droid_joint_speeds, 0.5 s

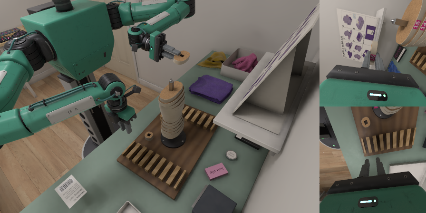R joints 84 48 -88 116 84 -89 -22, 521 -197 222, 4 0 -100, 100 0 4, 21. L joints 95 34 -96 134 11 -97 7, 583 91 419, 99 -1 -17, -17 0 -99, 15. Torso joints 699. Base. Camera 931 -480 776, -46 57 -69, 82 57 -7

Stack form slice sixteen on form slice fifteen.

[0.00, -0.01, 0.01, -0.03, 0.06, -0.02, -0.02, 0.81, -0.07, -0.53, -0.12, -0.35, -0.32, -0.21, 0.09, 0.93, -0.005, 0.000, 0.000, 0.000]
